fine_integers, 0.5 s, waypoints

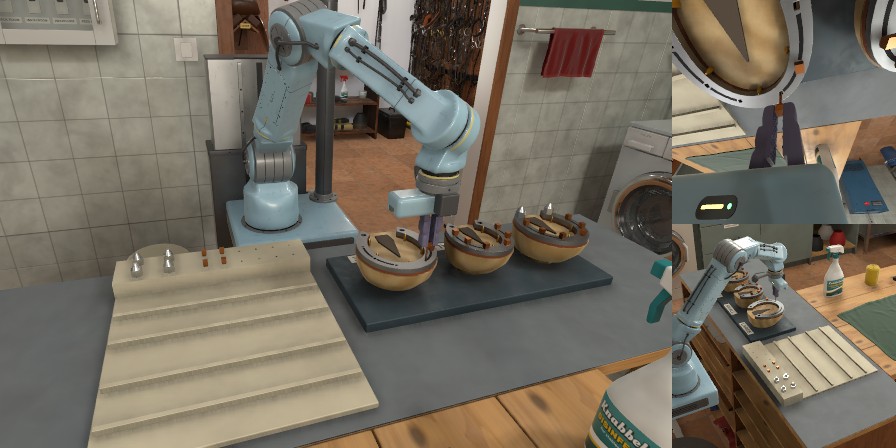R 582 177 143, 1 1 -100, 0 100 1, 8. Base. Camera 1159 -196 486, -85 30 -44, 31 95 3
58238,17662,14262,69,31293,163,763,0,0,0

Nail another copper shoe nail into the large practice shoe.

58196,17698,11666,75,31298,161,0,-2,-16,0
